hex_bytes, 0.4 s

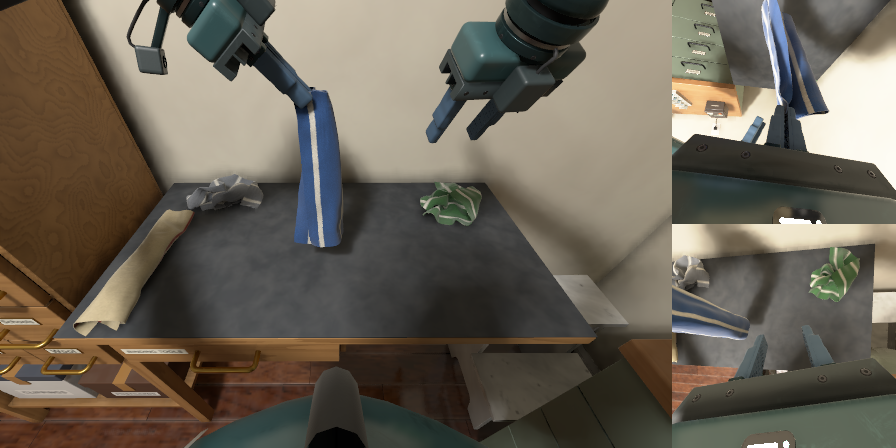R 155 146 344, -12 89 44, 98 3 21, 50. L -44 107 361, 63 75 20, -9 -18 98, 3. Base. Head 0 42. Camera 1290, 0 67 74, 100 0 0

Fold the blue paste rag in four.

78687A8C195E8735838C978187074471C93A916F71800800800800800
